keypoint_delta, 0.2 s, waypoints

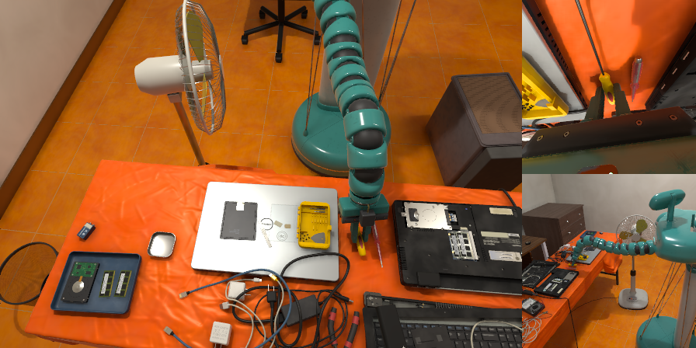R 204 837 303, 3 91 -42, 100 1 8, 18. Camera 1610, -6 85 52, 100 6 0

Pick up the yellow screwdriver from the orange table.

R503471504518500503484500500
